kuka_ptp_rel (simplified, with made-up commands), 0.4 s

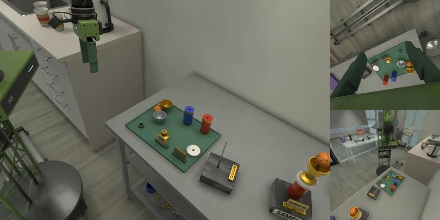R joints 5 16 144 -26 23 -6, 482 -78 393, -4 -17 -98, -43 89 -14, 79. Torso joints 816. Base. Camera 643 -708 766, 10 73 -67, 99 -10 4

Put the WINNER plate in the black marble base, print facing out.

PTP_REL {A1 -0.80, A2 6.89, A3 -1.86, A4 -19.71, A5 -2.44, A6 4.87}
GRIP(70.3)
